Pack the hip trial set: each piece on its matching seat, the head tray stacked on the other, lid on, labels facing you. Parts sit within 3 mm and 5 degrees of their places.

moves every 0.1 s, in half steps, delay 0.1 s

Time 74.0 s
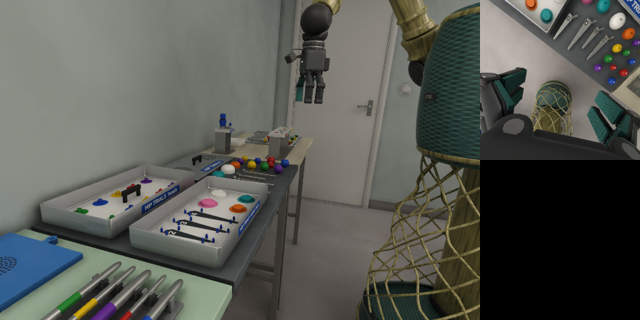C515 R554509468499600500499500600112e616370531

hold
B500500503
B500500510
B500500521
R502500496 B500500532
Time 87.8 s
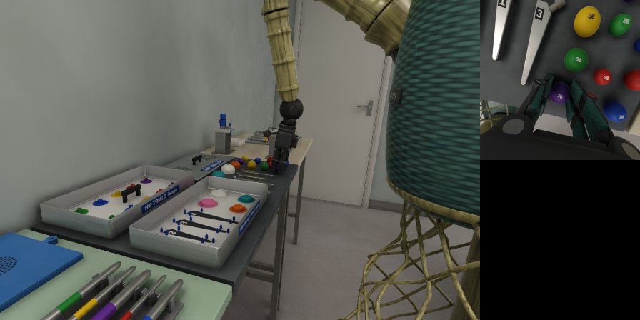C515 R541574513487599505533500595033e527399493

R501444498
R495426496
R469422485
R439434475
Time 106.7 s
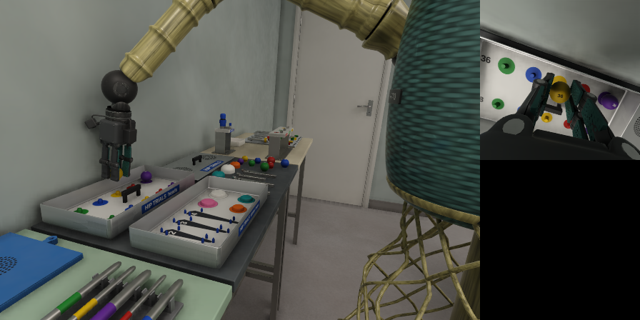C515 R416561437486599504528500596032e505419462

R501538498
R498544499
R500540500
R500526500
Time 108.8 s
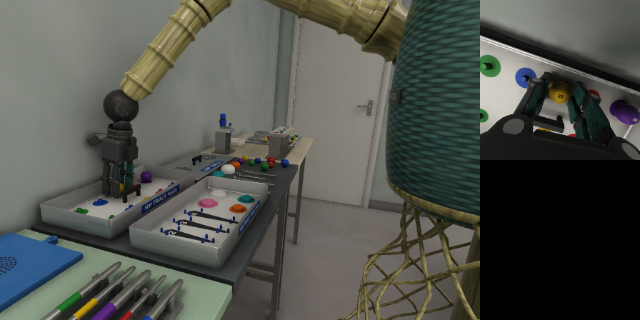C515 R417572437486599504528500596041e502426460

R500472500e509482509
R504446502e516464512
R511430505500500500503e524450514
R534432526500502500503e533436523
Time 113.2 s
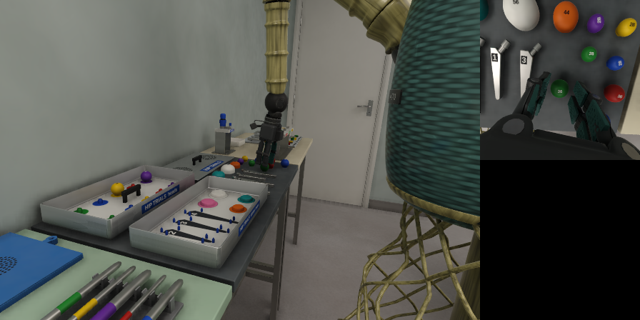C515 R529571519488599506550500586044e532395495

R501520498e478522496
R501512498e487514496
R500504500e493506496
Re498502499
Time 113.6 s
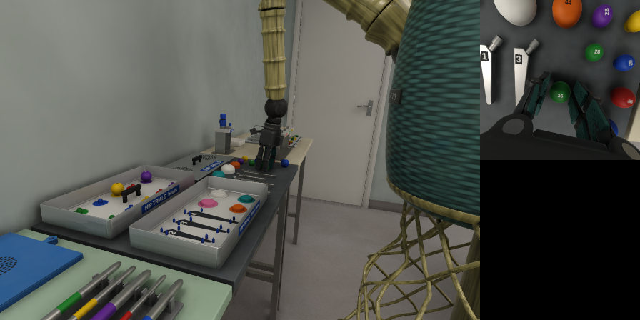C515 R529574519488599507550500586044e528399495

Re500500500
R501500498503500499487e500500500
Re500500500
R500498500500500500500e500500500
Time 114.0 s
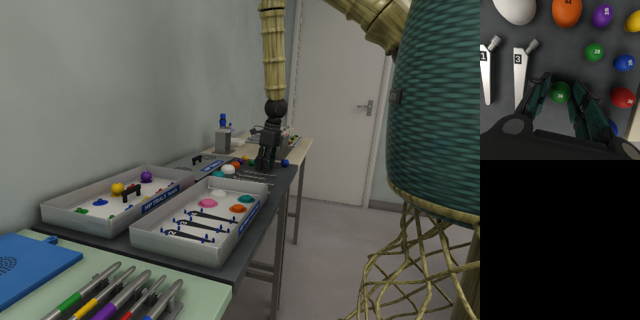C515 R529574519488599508550499586033e528399495

R500498500
hold
hold
R501486498
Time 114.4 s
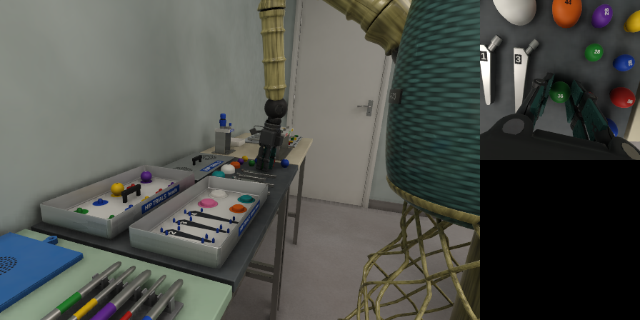C515 R529574519488599507550500586033e528399494

R501470498
R499442497
R495424493
R471422473
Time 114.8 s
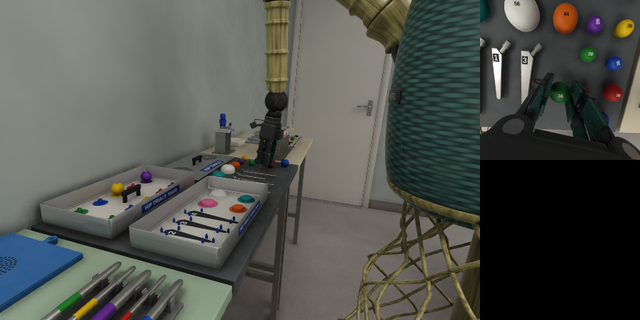C515 R528563519488599507550500586033e539387496

R445438449
R427462431
R419484425
R417496424
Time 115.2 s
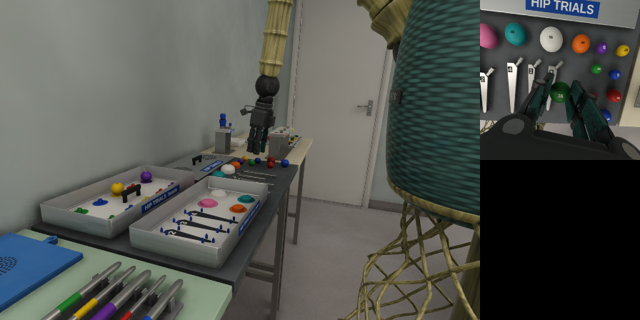C515 R516554508488599508550499586033e545380491

R417498424
R418500422
R414500420
R414500420
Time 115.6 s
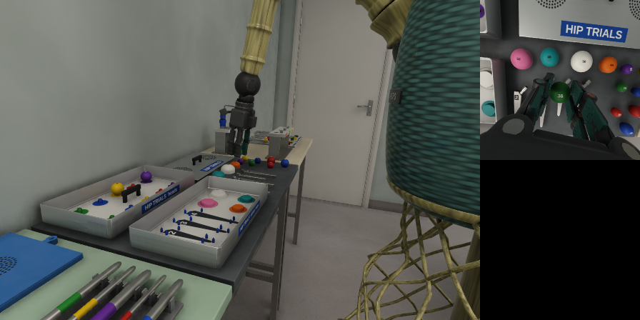C515 R496554489489599508551499586033e535382476

R416500421e473516469
R418500422e474518472
R417498424
R417500424
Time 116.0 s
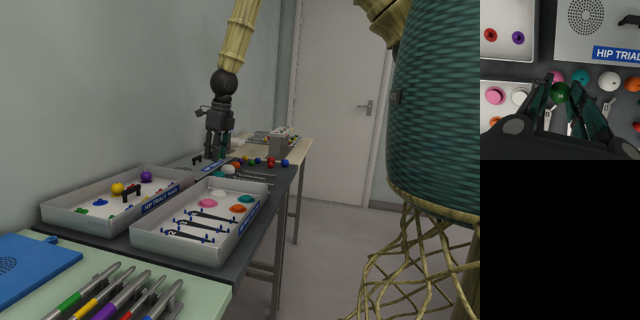C515 R480554475489599508551499586033e531384471

R417500424
R417500424
R417500424
R418498422
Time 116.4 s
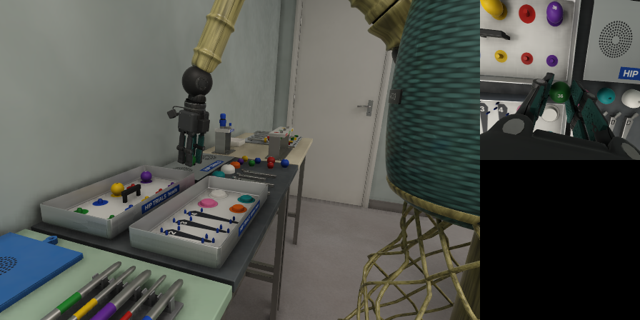C515 R462555458489599507551499586033e524389462

R418500422e470532470
R418500422e469536472
R417500424
R417498424
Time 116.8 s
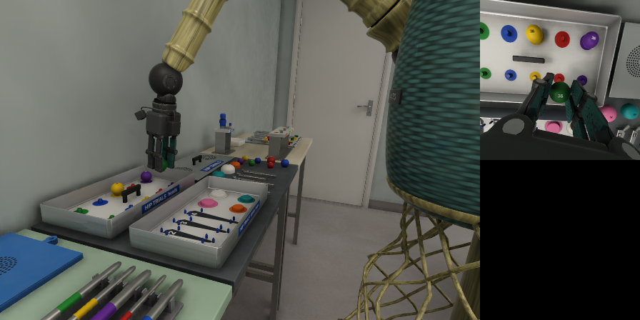C515 R442554439489599507550499586033e515399453

R418500422
R418500422
R417500424
R420502426e468554465
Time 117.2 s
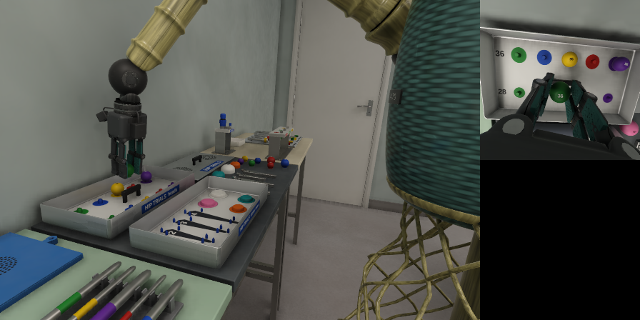C515 R426554425489599507550499586033e510406446

R425506430e469558467
R434510439e472558466
R444516451
R460520463
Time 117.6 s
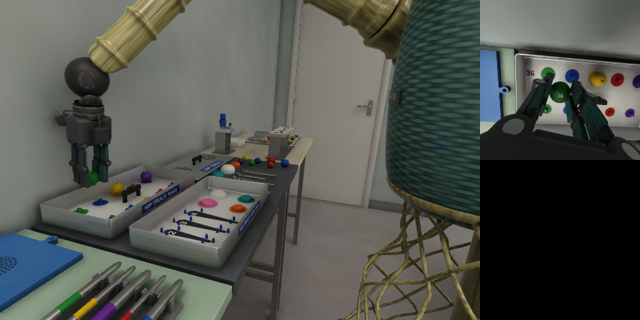C515 R411556411489599507551499586033e504419439

R476522477
R489518490
R496510498
R502506501
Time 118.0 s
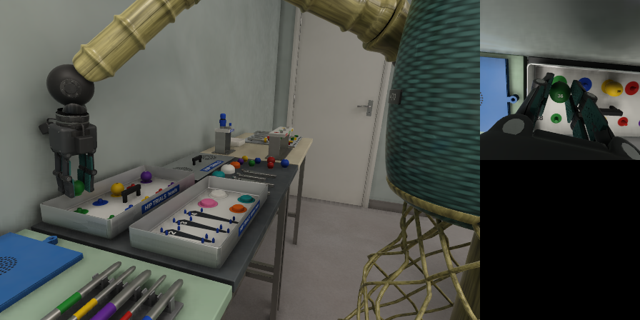C515 R406560406488599507550500586033e500427435

hold
hold
R500498500
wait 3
R500510500
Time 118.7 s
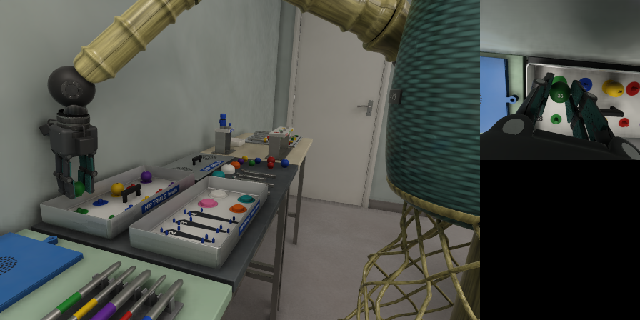C515 R406561406488599507550500586033e500427435

R500522500
R502536501
R499540502
R499536502
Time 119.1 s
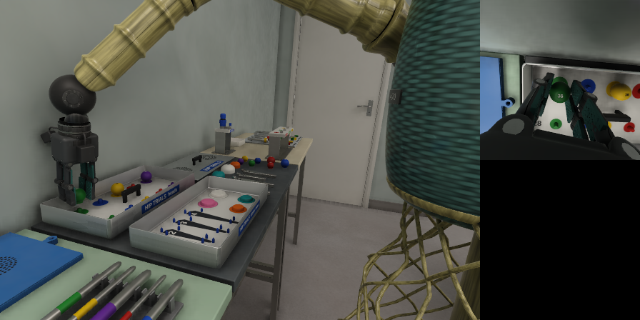C515 R406567407488599507550500586033e499431434

R500526500
R500516500
R501510498
hold
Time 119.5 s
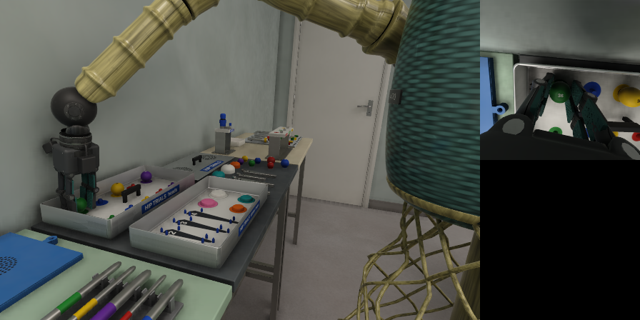C515 R406572407488599507550500586033e498434433

hold
R502500501
hold
R500500500
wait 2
R500500500500498500508
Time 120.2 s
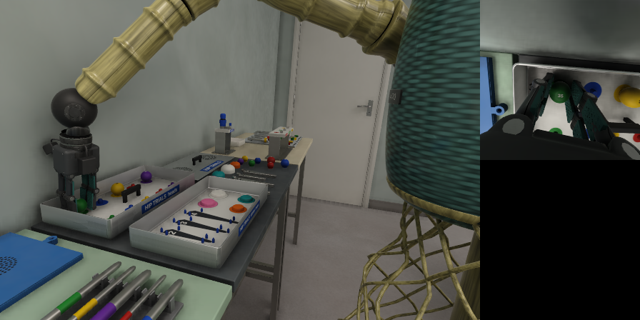C515 R406572407488599507550500586033e498435433

hold
R500500500500500500500
hold
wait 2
R501488498
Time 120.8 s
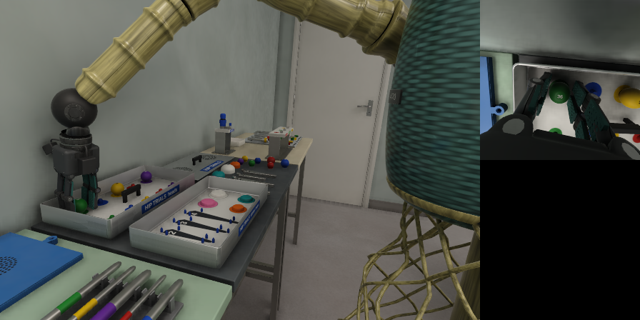C515 R406572407488599507550500587041e498435433

R503470499
R504444502e512460512
R510428512500500500506e519444520
R533436536e526430533
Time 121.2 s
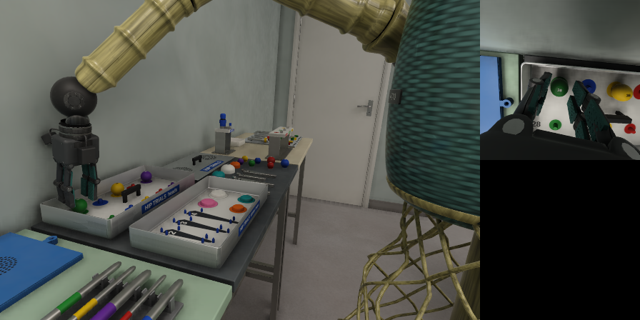C515 R406564407488599507550500587041e499430434

R557456561
R571474574500498500500
R575488579501496498500
R577498580501496498500
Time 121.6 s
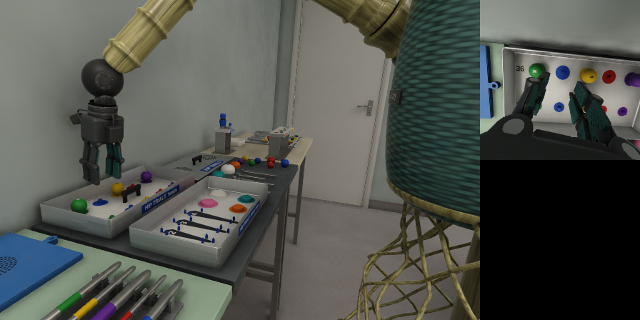C515 R421555422487599507549500587047e507411444

R577500580
R576498581501496498500e528456556
R577498580
R576500581499496497500
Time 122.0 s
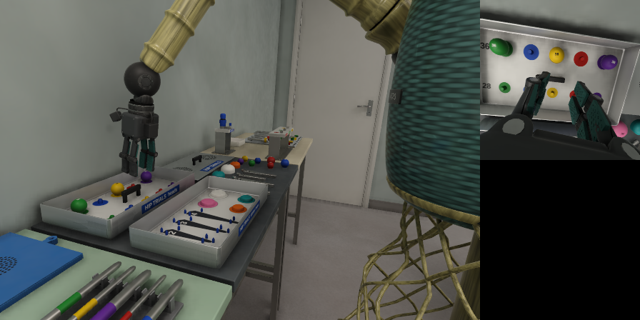C515 R437555439487599507546500589047e514401455

R574502581
R575500579500496500500
R575498579
R575498579501496498500
